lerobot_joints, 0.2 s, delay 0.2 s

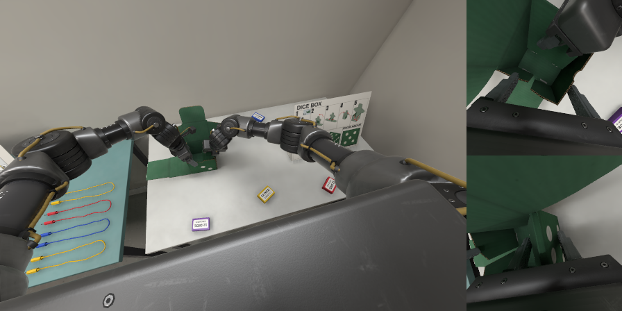R joints 57 11 -81 68 -47 -36 130, 613 -31 68, 39 23 -89, -6 -96 -27, 52. L joints 71 15 -93 74 -62 -14 68, 576 68 116, 13 -23 -96, -97 -25 -7, 95. Torso joints 942. Base. Camera 115 -18 764, 53 -14 -84, -26 -97 0
{"right_j1.pos": 56.9, "right_j2.pos": 11.4, "right_j3.pos": -80.6, "right_j4.pos": 68.2, "right_j5.pos": -47.2, "right_j6.pos": -36.1, "right_j7.pos": 130.1, "right_grip.pos": 47, "left_j1.pos": 71.2, "left_j2.pos": 14.9, "left_j3.pos": -92.9, "left_j4.pos": 74.3, "left_j5.pos": -61.7, "left_j6.pos": -13.9, "left_j7.pos": 68.0, "left_grip.pos": 87, "t1.pos": 941.6, "forward.pos": 0.0, "left.pos": 0.0, "turn_left.pos": 0.0}

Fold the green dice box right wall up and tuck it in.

{"right_j1.pos": 60.0, "right_j2.pos": 4.4, "right_j3.pos": -83.2, "right_j4.pos": 60.0, "right_j5.pos": -58.0, "right_j6.pos": -42.9, "right_j7.pos": 133.2, "right_grip.pos": 29, "left_j1.pos": 70.7, "left_j2.pos": 14.1, "left_j3.pos": -93.2, "left_j4.pos": 71.5, "left_j5.pos": -62.1, "left_j6.pos": -11.5, "left_j7.pos": 66.8, "left_grip.pos": 86, "t1.pos": 941.6, "forward.pos": 0.0, "left.pos": 0.0, "turn_left.pos": 0.0}
